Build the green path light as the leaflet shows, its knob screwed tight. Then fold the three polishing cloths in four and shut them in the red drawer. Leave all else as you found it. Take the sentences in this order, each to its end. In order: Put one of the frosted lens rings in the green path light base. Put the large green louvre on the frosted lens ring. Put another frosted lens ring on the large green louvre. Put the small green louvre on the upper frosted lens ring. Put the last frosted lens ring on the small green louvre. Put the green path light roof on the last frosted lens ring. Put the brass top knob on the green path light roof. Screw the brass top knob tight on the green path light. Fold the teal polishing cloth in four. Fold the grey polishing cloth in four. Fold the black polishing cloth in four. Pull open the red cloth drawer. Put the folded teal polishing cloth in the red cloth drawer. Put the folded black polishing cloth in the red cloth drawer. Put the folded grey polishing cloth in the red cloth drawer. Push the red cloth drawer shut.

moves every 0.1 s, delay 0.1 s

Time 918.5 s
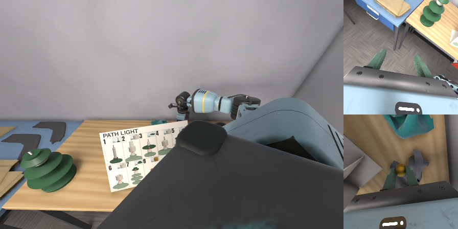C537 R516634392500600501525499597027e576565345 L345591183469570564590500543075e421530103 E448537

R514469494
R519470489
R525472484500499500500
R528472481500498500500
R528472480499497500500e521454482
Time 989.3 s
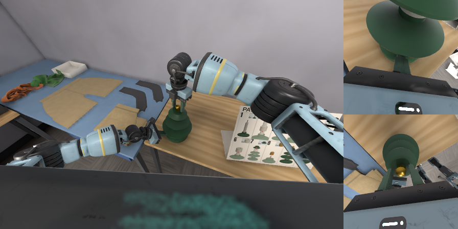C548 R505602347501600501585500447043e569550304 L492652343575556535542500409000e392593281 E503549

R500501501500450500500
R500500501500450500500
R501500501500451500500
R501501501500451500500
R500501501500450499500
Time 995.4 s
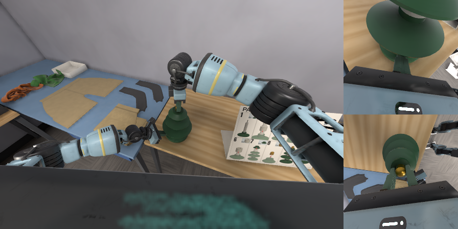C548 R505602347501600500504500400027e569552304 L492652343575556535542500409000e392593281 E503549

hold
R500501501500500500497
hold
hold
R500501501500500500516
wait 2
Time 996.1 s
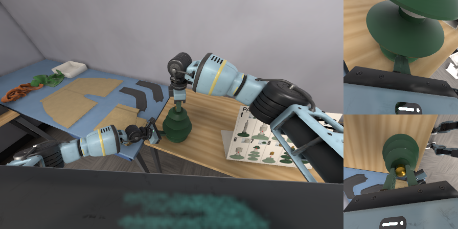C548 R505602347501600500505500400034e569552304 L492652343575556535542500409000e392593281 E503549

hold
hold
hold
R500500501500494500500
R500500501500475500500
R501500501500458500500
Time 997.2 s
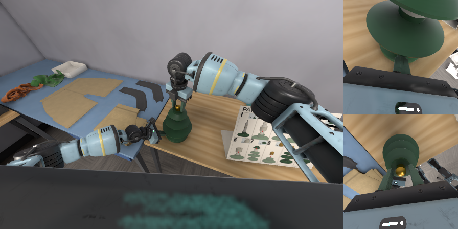C548 R505602347501600501586500449043e569550304 L492652343575556535542500409000e392593281 E503549

R500500501500450500500
R500500501500451500500
R500501501500451500500
R500501501500450500500
R500500501500450499500
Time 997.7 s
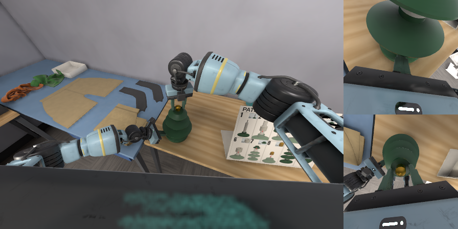C548 R505602347500600501592500540043e570549304 L492652343575556535542500409000e392593281 E503549

R500500500500451499500
R499501500500451500500
R500501501500451500500
R500501501500450500500
R500501501500460500500
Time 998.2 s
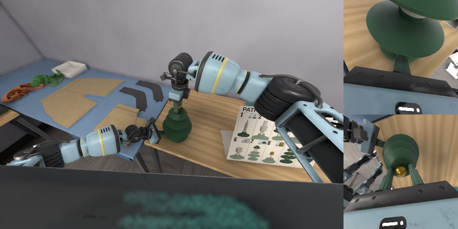C548 R505602347499600501523499597043e570548304 L492652343575556535542500409000e392593281 E503549

R500501501500480500500
hold
R500500502499499500500
hold
hold
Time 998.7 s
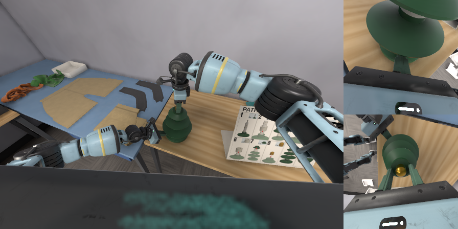C548 R505602347499600500495500600043e570548304 L492652343575556535542500409000e392593281 E503549

hold
R500501501500501500497
hold
R500501501500500500497
hold
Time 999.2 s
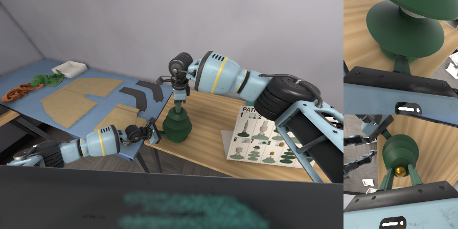C548 R505602347499600500495500600037e570548304 L492652343575556535542500409000e392593281 E503549

R501501501500500500497
hold
R500500501500500500497
hold
R500500501500500500497
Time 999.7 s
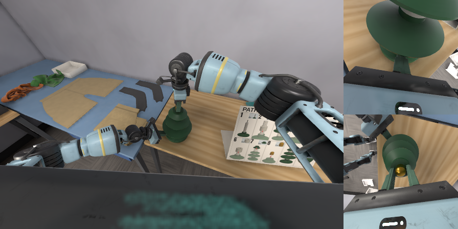C548 R505602347499600501495499600031e570548304 L492652343575556535542500409000e392593281 E503549

hold
R500501501500500500497
hold
R500501501500500500497
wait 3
R500501501500500500497
hold
hold
R500501501500507500500
R500501501500523500500
R500501501500535500500
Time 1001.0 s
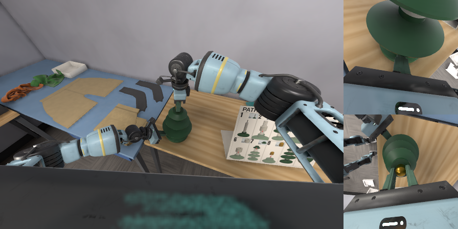C548 R505602347499600501504499600027e570548304 L492652343575556535542500409000e392593281 E503549

R500501501500539500500
R500501501500540501500
R500501501500540501500
R501501501500539500500
R501501501500539500500
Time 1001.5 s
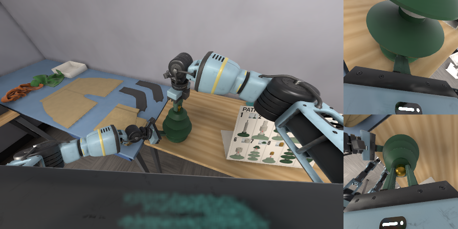C548 R505602347499600501570500571027e570549304 L492651343575556535542500409000e392593281 E503549

R500501501500540500500
R500501501500540500497
R500501501500540500497
R500501501500540500500
R500501501500535500500
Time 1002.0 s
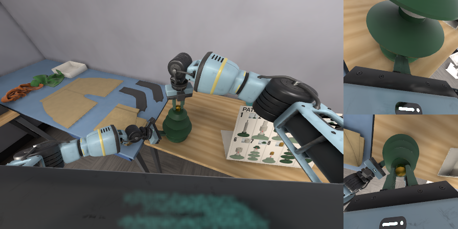C548 R505602347500600501600499505028e569549304 L492652343575556535542500409000e392593281 E503549

R500501501500525501500
R500501501500517501500
R501501501500514500500
R500501501500498500500
hold
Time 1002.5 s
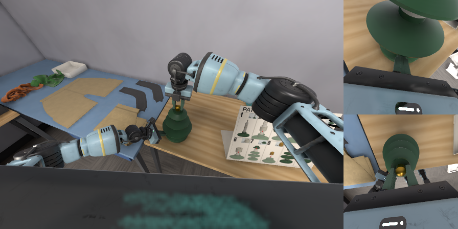C548 R505602347500600501595500468028e570550304 L492652343575556535542500409000e392593281 E503549

hold
hold
hold
R500501501500500500516
hold
hold
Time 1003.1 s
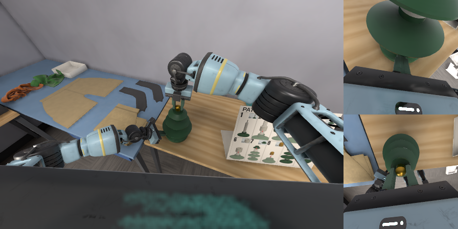C548 R505602347500600502596500473042e570550304 L492651343575556535542500409000e392593281 E503549

hold
hold
R500500501500491500500
R500500501500473500500
R500500501500459500500
R501501501500455500500
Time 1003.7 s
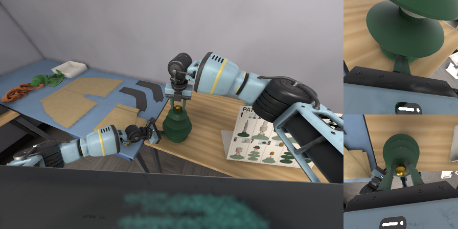C548 R505602347500600502600500500044e570549304 L492652343575556535542500409000e392593281 E503549

R500501501500463499500
R500501501500481499500
hold
hold
R500501501499500500500
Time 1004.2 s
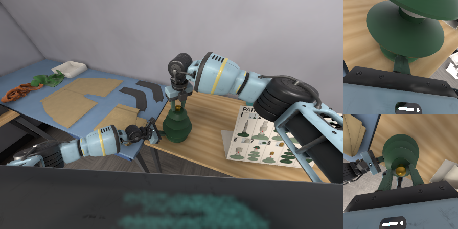C548 R505602347500600502591499542044e570549304 L492652343575556535542500409000e392593281 E503549

hold
hold
hold
R500500501500500501492
hold
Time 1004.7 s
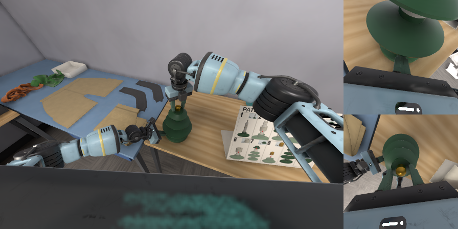C548 R505602347499600501591500542040e570549304 L492651343575556535542500409000e392593281 E503549

R501501501500500500492
R500501501500500500492
R500501501500500500492
R500500501500500500492
hold
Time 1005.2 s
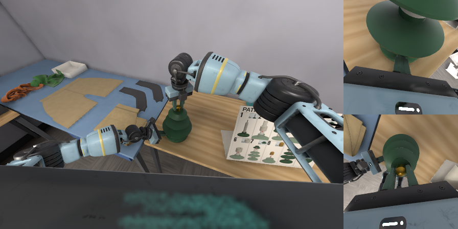C548 R505602347499600501591500542027e570549304 L492651343575556535542500409000e392593281 E503549

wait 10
R500500501500502500500
R500500501500506500500
R500500501500510500500
R500501501500511500500
R500501501500511500500
R500501500500511500500
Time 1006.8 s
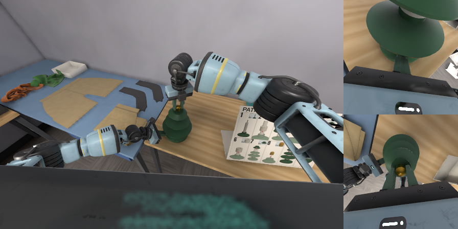C548 R505602347499600502596500529027e570549304 L492652343575556535542500409000e392593281 E503549

R500501500500511500500
R500501501499511500500
R500501501499511500500
R500501501500510500500
R500501501500508500500
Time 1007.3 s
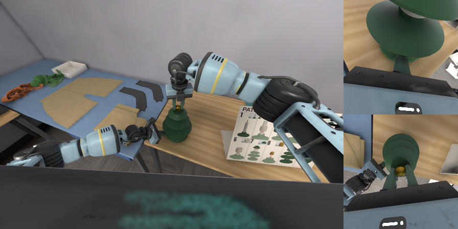C548 R505602347500600501600500510026e570550304 L492652343575556535542500409000e392593281 E503549

R500500501500506500500
R500500502500504500500
R500500502500504500500
R500500502500505500500
R501500501500505500500
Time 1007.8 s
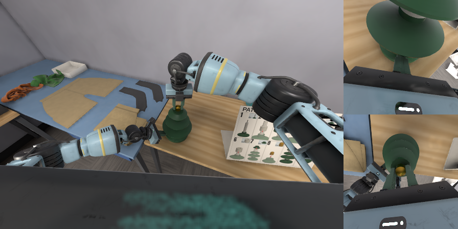C548 R505602347500600501600500501026e570550304 L492651343575556535542500409000e392593281 E503549

R501500501500504500500
R500500501500505500500
R500500501500499500500
hold
L500508500
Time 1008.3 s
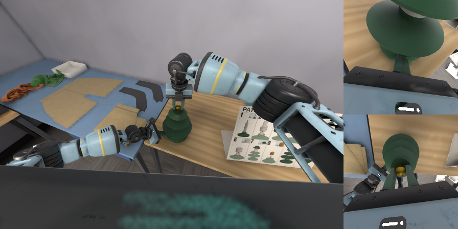C548 R505602347500600501600500498027e570550304 L492652342575556535542500409000e392593281 E503549

hold
hold
R500500501500500500517
hold
hold
hold
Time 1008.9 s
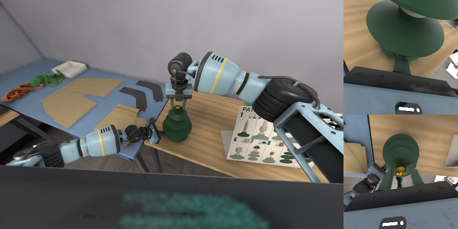C548 R505602347500600501600500498044e570549304 L492652343575556535542500409000e392593281 E503549

hold
hold
R501501501500499500500
R500501501500498500500
R500501501
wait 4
R500501501500500500460
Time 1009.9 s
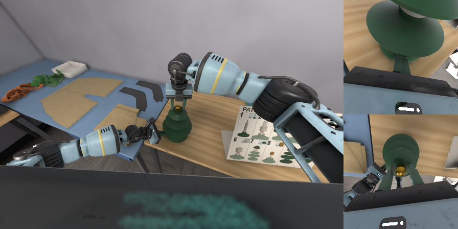C548 R505602347500600502600500500044e570550304 L492652342575556535542500409000e392593281 E503549

R500501501500500500460
R500501501500500500466
R500500501
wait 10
R500500501499502500500
R500500501499506500500
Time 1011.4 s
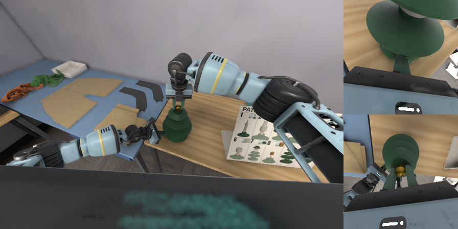C548 R505602347500600501600500500026e570550304 L492652342575556535542500409000e392593281 E503549

R500500501500510500500
R500500501500510500500
R500500501500508500500
R500500501500506500500
R500500501500505500500
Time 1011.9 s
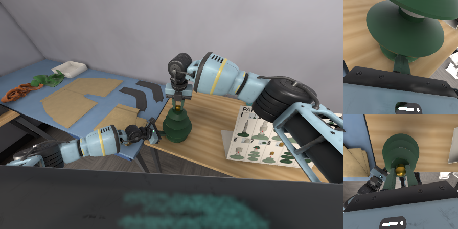C548 R505602347501600501599500486026e569550304 L492652342575556535542500409000e392593281 E503549

R500500501500505500500
R500500501500505500500
R500500501500505500500
R500500501500505500500
R500500501500505500500
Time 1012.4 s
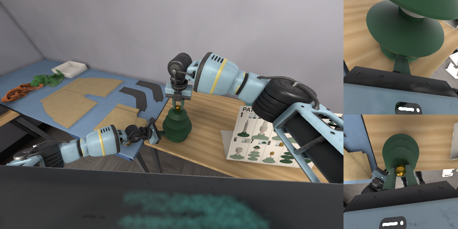C548 R505602347501600501598500479026e569550304 L492652342575556535542500409000e392593281 E503549

R500500501500499500500
R500500501500497500500
hold
hold
hold
R500500501500499500517
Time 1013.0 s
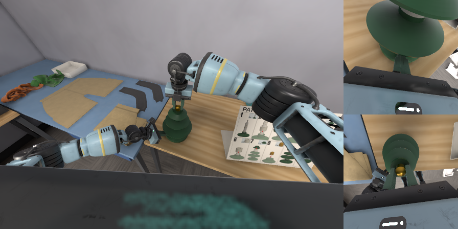C548 R505602347501600501598500480026e569550304 L492652342575556535542500409000e392593281 E503549

hold
hold
hold
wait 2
R500501501500500500460
R500501501500500500460
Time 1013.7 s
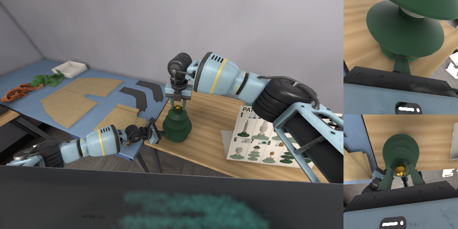C548 R505602347501600502598500481043e569550304 L492652343575556535542500409000e392593281 E503549

R500501501499500500461
R500501501
R500501501500500500500
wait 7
R500501501500501500500
R500501501500503500500
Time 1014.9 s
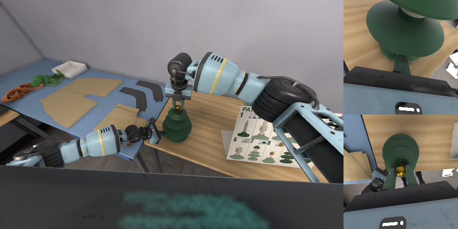C548 R505602347501600501598499481026e569550304 L492652343575556535542500409000e392593281 E503549

R500501501500504500500
R500501501500504500500
R500501501500504500500
hold
hold
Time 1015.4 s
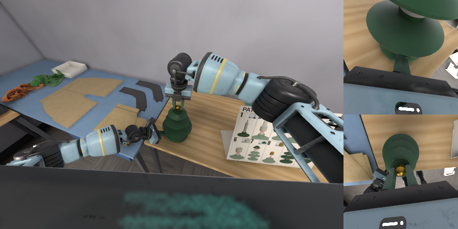C548 R505602347501600501597500476026e569550304 L492652343575556535542500409000e392593281 E503549

R500501501500503500500
hold
hold
R500501501500502500500
R500501501500503500500
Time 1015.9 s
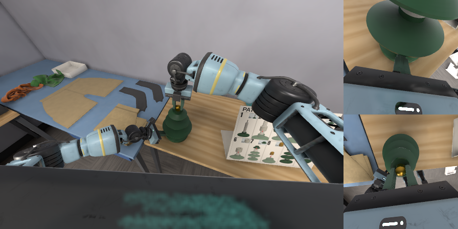C548 R505602347501600502597500475026e569550304 L492652343575556535542500409000e392593281 E503549

hold
hold
R500501501499503500500
hold
R500501501500503500500
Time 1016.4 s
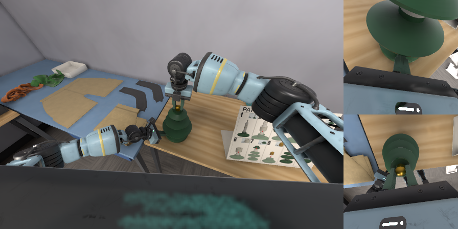C548 R505602347501600501596499472026e569550304 L492652343575556535542500409000e392593281 E503549

R500501501500504500500
R500501501500504500500
R500501501500503500500
R500501501500503500500
hold
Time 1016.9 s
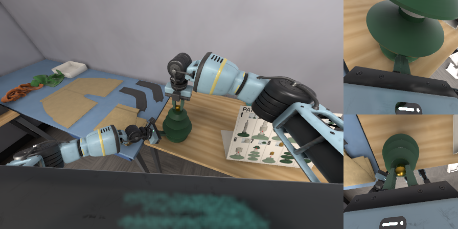C548 R505602347501600501595499469026e569550304 L492652343575556535542500409000e392593281 E503549

hold
R500501501500503501500
R500501501500504501500
R500501501500504500500
R500501501500505500500
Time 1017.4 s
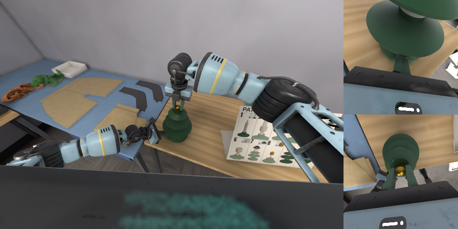C548 R505602347501600501594500466026e569550304 L492652343575556535542500409000e392593281 E503549

R500501501500505500500
hold
R500501501500503500500
hold
hold
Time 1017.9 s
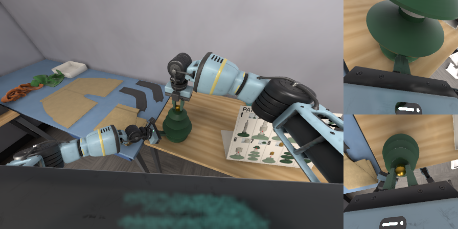C548 R505602347501600501592500462026e569550304 L492652343575556535542500409000e392593281 E503549

R500501501500503500500
hold
R500501501500503500500
R500501501500504500500
R500501501500504500500
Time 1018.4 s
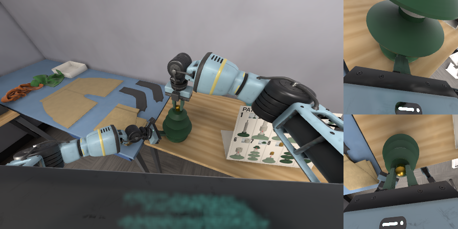C548 R505602347501600502591500459026e569550304 L492652343575556535542500409000e392593281 E503549

hold
R500501501500503501500
hold
R500501501500503500500
R500501501500503500500
